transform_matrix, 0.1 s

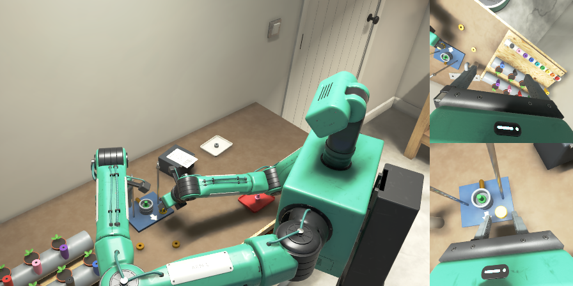R 613 -112 73, 53 -23 -82, -40 -92 0, 47. L 584 242 351, 0 0 -100, 0 100 0, 110. Base. Camera 14 989 1346, 28 -74 -61, -91 -41 7
right matrix: 0.750 -0.401 0.525 0.613 -0.331 -0.916 -0.227 -0.112 0.572 -0.004 -0.820 0.073; gripper: 0.047
left matrix: -1.000 0.000 -0.002 0.584 0.000 1.000 -0.001 0.242 0.002 -0.001 -1.000 0.351; gripper: 0.110
base: 0.000 0.000 0.000

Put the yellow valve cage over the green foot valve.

right matrix: 0.750 -0.400 0.526 0.625 -0.325 -0.916 -0.234 -0.118 0.575 0.004 -0.818 0.054
left matrix: -1.000 0.000 -0.001 0.585 0.000 1.000 0.000 0.242 0.001 0.000 -1.000 0.350
